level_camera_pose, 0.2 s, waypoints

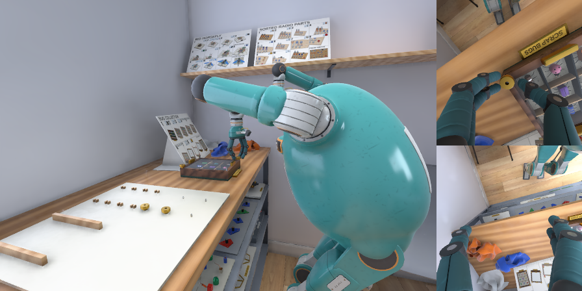R 323 54 1183, 0 100 0, -52 0 -86, 126, tips 0 -75 146, 12 74 147, -12 74 147. L 86 236 1022, 1 100 0, -80 1 -60, 29, tips 0 23 145, 12 -22 147, -12 -22 146. Base. Camera 299, -1 17 98, 100 3 0
R581513546500600500448500414126t500500500i500500500m500500500 L521559506501600500420501440029t500500500i500500500m500500500 B500500500

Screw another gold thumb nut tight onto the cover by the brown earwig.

L522559506501600501420501441019t500495500i500506499m500504500
